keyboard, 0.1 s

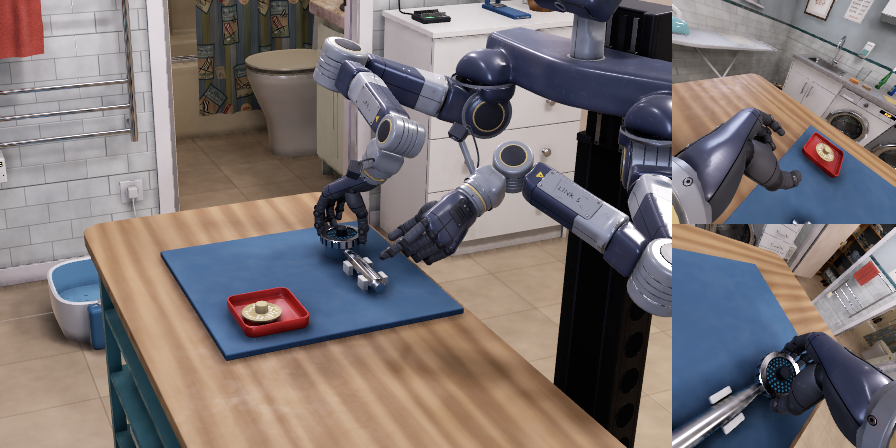R 16 763 1765, 1 100 0, -82 1 58, 68, tips 9 6 124, 23 90 125, 4 90 125, -13 83 122, -27 85 110. L 93 669 1505, -80 57 16, 21 1 98, 41, tips 15 -8 124, 16 -86 125, 7 -44 74, -10 -40 66, -21 -39 60. Base. Camera 817, 0 39 92, 100 -1 0

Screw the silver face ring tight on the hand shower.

R> x15 L> x1
